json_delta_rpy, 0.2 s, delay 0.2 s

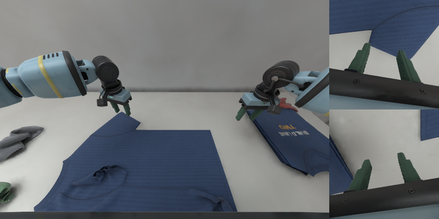R 517 -358 935, 0 1 -100, 0 100 1, 51. L 552 196 935, 1 -1 -100, 34 94 0, 51. Base. Head 0 46. Camera 192 0 1317, 70 0 -72, 0 -100 0

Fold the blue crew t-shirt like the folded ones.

{"right": {"position": {"x": -1.1, "y": 9.5, "z": -7.9}, "rotation": {"roll": 0.0, "pitch": 0.0, "yaw": -6.9}, "grip": 0.43}, "left": {"position": {"x": 6.0, "y": 2.4, "z": -7.4}, "rotation": {"roll": 0.0, "pitch": 0.0, "yaw": -8.2}, "grip": 0.43}, "base": {"forward": 0.3, "left": -0.1, "turn_left": 0.0}}
